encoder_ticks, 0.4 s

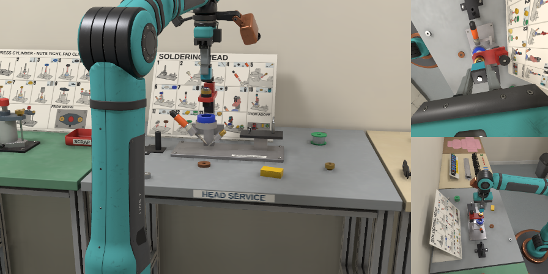R joints -15 0 85 0 95 83, 635 147 255, 1 0 -100, 93 37 1, 29. Camera -568 -568 468, 82 49 -28, 51 -86 0
1882,2049,3010,2043,3124,2990,29

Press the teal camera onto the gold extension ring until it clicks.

1882,2045,3040,2040,3097,2990,19
